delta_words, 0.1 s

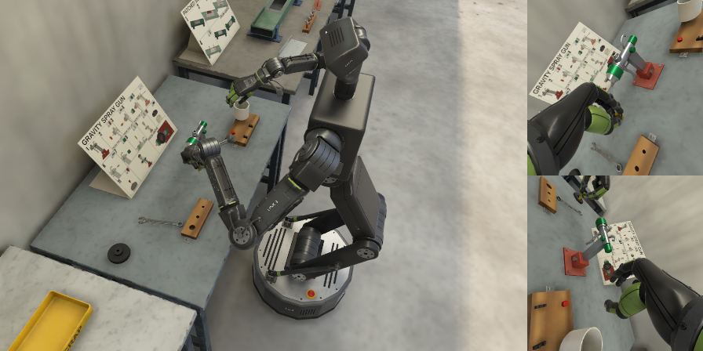R -56 1079 1289, -42 90 14, -78 -27 -56, 36, tips 15 21 124, 24 72 125, 6 72 125, -10 40 66, -22 39 59. L -177 1104 949, -1 100 0, 60 1 -80, 0, tips 15 -40 124, 24 -54 125, 6 -51 124, -10 -42 59, -22 -41 54. Base. Camera 2042, 4 77 64, 100 -6 0

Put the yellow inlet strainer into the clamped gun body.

R tipaway 0 close 1t500500500i500499500m500499500r500500499l500500500 L left 7 up 38 away 31t501497499i499503499m500502499r500500500l500500500
